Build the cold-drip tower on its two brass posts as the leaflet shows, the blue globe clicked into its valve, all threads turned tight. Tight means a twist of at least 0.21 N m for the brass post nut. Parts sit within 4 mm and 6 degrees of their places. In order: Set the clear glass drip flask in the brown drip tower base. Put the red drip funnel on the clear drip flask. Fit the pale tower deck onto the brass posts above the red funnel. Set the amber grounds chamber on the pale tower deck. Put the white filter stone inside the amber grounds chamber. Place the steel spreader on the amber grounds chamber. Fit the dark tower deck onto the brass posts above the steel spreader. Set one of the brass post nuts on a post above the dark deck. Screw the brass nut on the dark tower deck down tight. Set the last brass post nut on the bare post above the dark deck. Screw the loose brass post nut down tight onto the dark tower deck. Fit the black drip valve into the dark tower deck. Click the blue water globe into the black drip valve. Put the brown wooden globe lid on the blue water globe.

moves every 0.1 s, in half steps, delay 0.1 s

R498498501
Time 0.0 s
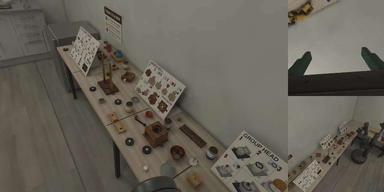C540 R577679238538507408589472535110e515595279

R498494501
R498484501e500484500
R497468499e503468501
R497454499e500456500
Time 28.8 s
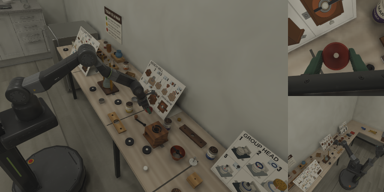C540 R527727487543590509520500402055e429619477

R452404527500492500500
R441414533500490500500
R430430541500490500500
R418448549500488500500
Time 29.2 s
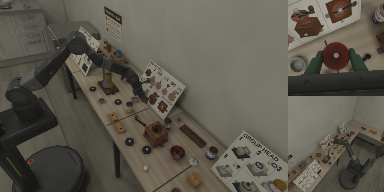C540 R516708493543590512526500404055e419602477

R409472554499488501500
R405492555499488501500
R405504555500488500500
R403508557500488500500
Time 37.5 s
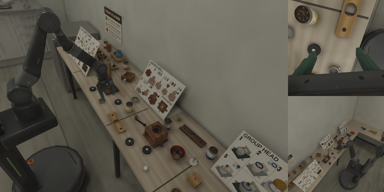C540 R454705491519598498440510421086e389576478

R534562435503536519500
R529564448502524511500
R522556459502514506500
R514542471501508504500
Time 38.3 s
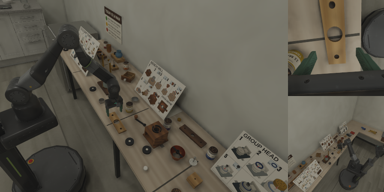C540 R465726471500600500414500448086e411591471

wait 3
R497498503
hold
R496498501
hold
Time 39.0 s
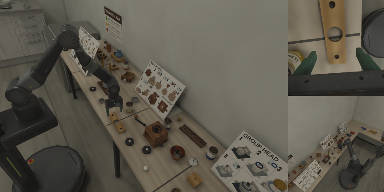C540 R465726471500600500414500448086e411591472

hold
R499510499
R500524497
R503538495
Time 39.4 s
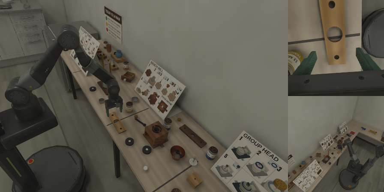C540 R465726471500600500414500448086e412592472

R503548495
R502550496
R500546497
R499534499
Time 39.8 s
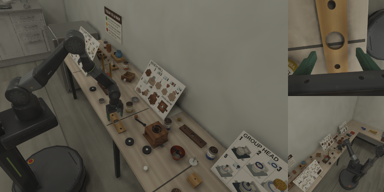C540 R466737470500600500414500448086e417599473

R497526500
hold
R497502500
hold
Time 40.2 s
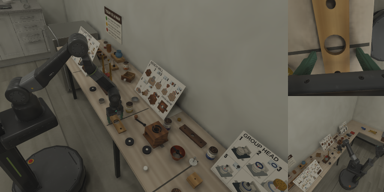C540 R466742470500600500414500448086e421603473

hold
R497498500500500500460
R499498501500500500460
R499498501500500500460
R497500500500500500460
R497500500500500500460
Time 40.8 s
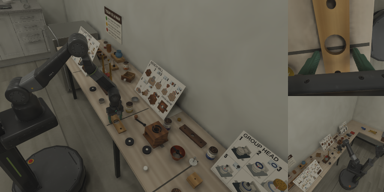C540 R466742470500600500414500448060e421603473

R497498500500500500490
R497498500500500500490
R497498500500500500490
R497496500
R497484500
R497466500
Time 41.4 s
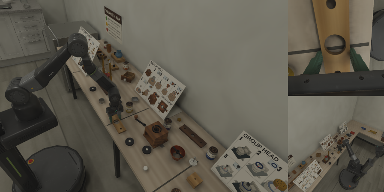C540 R466742470500600500414500448057e421603473

R496442504500500497500
R495422510
R489406521502500493500
R483400529503500489500
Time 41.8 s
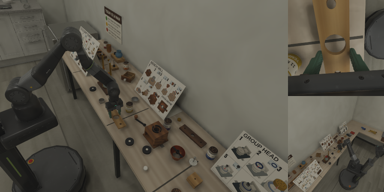C540 R466729471502600501414502448057e414595472

R478400538504500486500
R475404544504500486500
R470410553504498486500
R467416562506498486500
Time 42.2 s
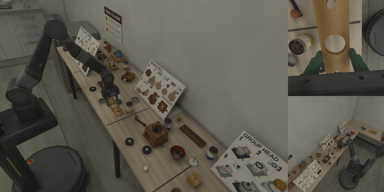C540 R461708480512599503415512449057e398580472

R462424569509498484500
R459432574509498484500
R456436577511498485500
R456440580512498489500
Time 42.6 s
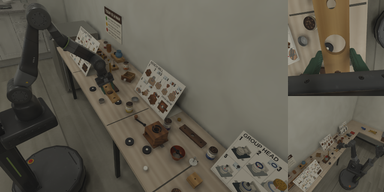C540 R454694493522597508418523448057e380570473

R451442581
R451444581504498502500
R450444579502498509500
R449446578499498514500
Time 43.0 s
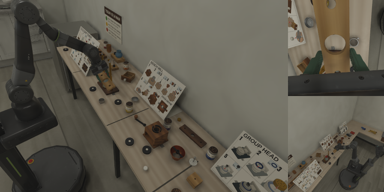C540 R443680512525596514419529449057e366565473

R446446578496498517500
R446446578492498518500
R447444576489498518500
R449446575488498519500
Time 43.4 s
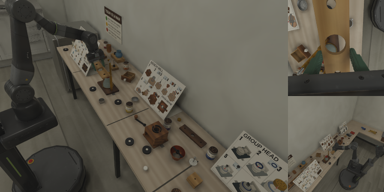C540 R432669529513599510417517447057e360564475

R454448578489498518500
R464454580489498515500
R488474583491500511500
R512494583494500505500
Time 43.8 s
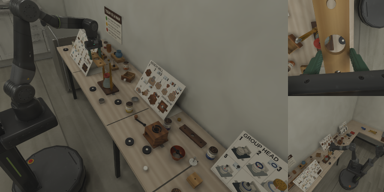C540 R423659546502600502416502445057e360566483

R528506577
R533508570
R533510567
R532510563
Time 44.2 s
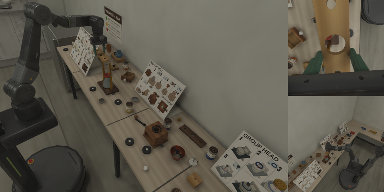C540 R429660563500600499416500445057e367574497

R524508548
R517504531
R509500513
hold
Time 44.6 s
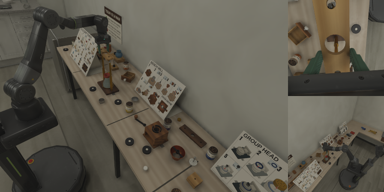C540 R434662572500600500416500445057e372581506

hold
R497500497
hold
R500508497
R502518496501500501500
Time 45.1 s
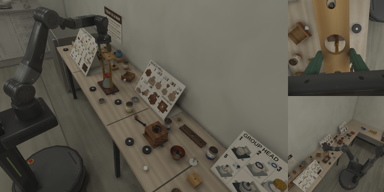C540 R434662573500600500416500445057e373582506

R502524496
R500524497
R499526499
R499524499
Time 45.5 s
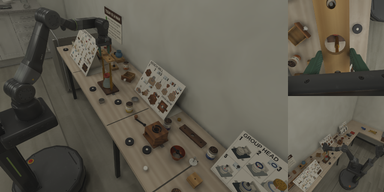C540 R435667572500600500416500445057e374583507

R499522499
R497520497
R499514499
hold
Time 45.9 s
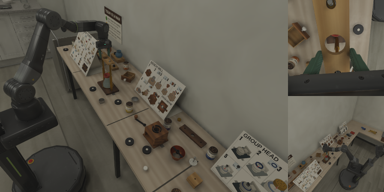C540 R435672572500600500416500445057e374584508

R500498497
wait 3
R499498496
hold
hold
R500498497
hold
hold
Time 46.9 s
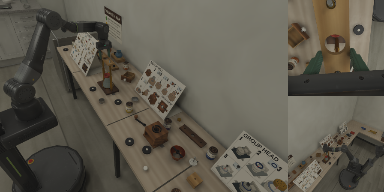C540 R435673572500600500416500445057e374584508

R499512499
R499530499
R499548499
R499558496
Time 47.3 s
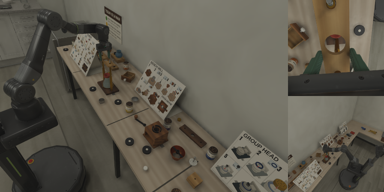C540 R435678572500600500416500445057e375585509

R500564497
R500568497
R499566499
R497560497
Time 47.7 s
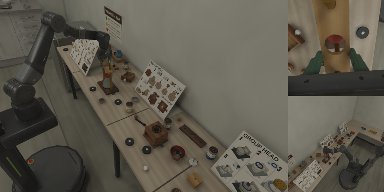C540 R435692572500600500416500445057e377589513

R499544499
R500530497
R500520497
R500516497
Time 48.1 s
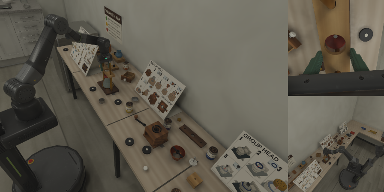C540 R435701572500600500416500445057e379593516

R499510499
hold
hold
R499500499500500500517
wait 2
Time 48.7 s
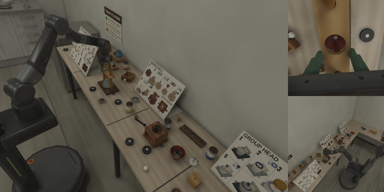C540 R435703572500600500416500445057e380594517

hold
hold
R499498496
R499490496
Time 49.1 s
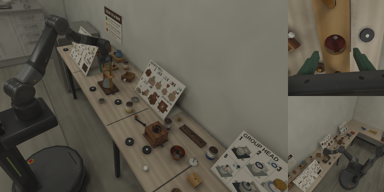C540 R435703572500600500416500445074e380594517

R500476497
R489468491
R467468478
R443472463
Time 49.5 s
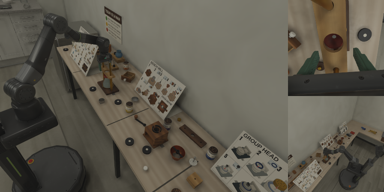C540 R433699571500600500416500445074e379592515

R426478450
R422484446
R429488450
R444492461
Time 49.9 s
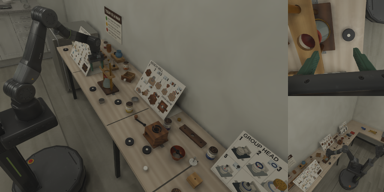C540 R418695561500600501416500445074e370581507

R460494474
R477496483
R489496491
hold
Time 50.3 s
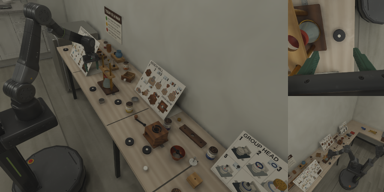C540 R411694556500600501416500445074e364576502

hold
hold
R503488503499490499510
R504476507497480497500
R508460515496468496500
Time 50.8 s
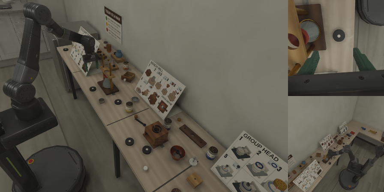C540 R411692557500600500419500441074e364576502

R510448520496458496500
R513438526495448494500
R514432528493442493500
R514430531495440491500
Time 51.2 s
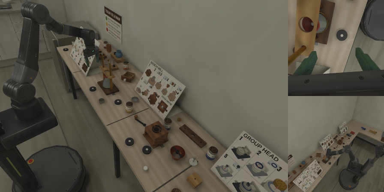C540 R413683561504600497438500421084e362575501

R514430531496440490500
R515430532496440490500
R517430531498442489500
R515434529499450490500
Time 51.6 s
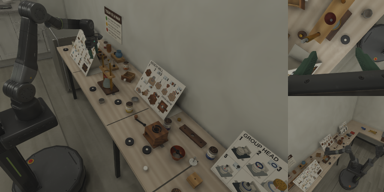C540 R417666569513599498484500401084e360574500

R513440526499460493500
R510454520500472497500
R509470513500484497500
R504486504501492499500
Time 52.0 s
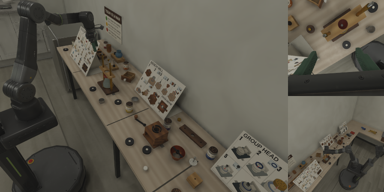C540 R420655575518598502511500401084e359573500

R500494500
hold
hold
hold
B502503500
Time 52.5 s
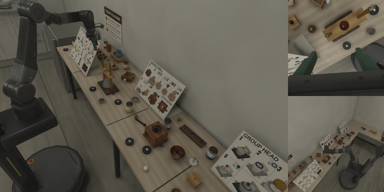C540 R420654575518598502513500401084e359573500

B507509500
B512516500
B517522500
B521528500
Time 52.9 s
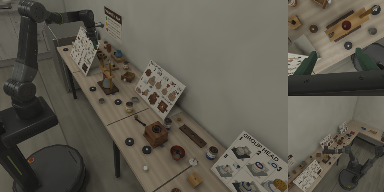C540 R420654579518598503513500401084e358573504

B525534500
B528540500
B532544500
B535548499
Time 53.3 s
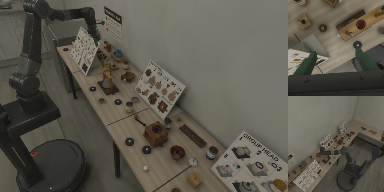C540 R418654596518598503513500401084e356573521

B538552499
B540555500
B541556500
B542557500
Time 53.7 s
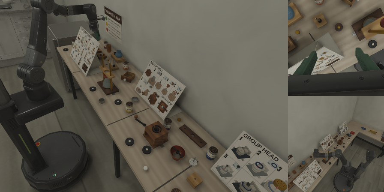C540 R415654623518598503513500401084e353573548

B543558500
B543559500
B542558500
B541556500
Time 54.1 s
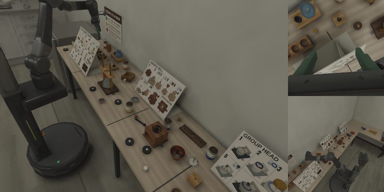C540 R411654654518598502513500401084e350573579

B539553500
B537550499
B534547499
B531542500
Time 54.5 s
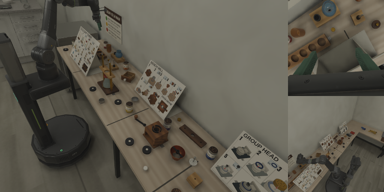C540 R408654679518598502513500401084e347573607

B527537500
B523532500
B519526500
B515520500
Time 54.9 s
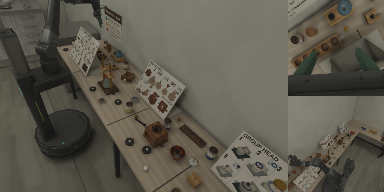C540 R406654702518598502513500401084e344573627

B510513500
B505507500
hold
hold
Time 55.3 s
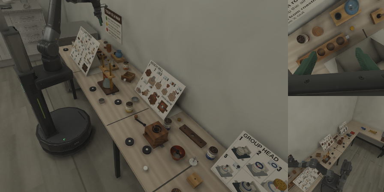C540 R405654710518598502513500401084e344573635

hold
hold
hold
hold
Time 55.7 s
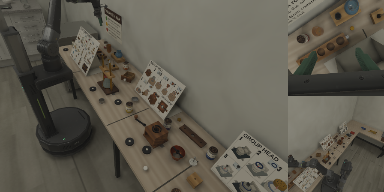C540 R405654710518598502513500401084e344573635

R500500497500498500500
R503514503501490499500
R504532510502482496500
R506554519500468494500
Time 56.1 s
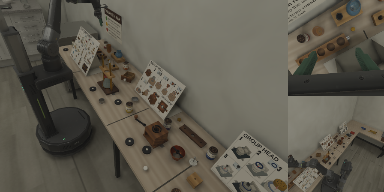C540 R405655711519598503516500401084e344573635

R510574526502454493500
R514590533505446490500
R512596535506442489500
R511600536508438491500
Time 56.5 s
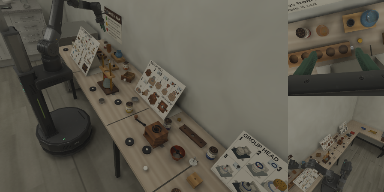C540 R408670717521597511545500411084e346577641

R512602538509438492500
R512602538509438492500
R511598536509440492500
R510590532509452495500
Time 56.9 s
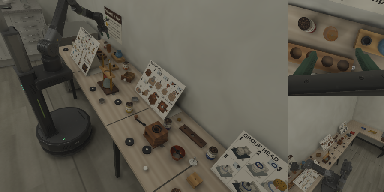C540 R410695726518594527583500444084e352585649

R507578529506464497500
R506556522504476499500
R504536513504486499500
R503516503
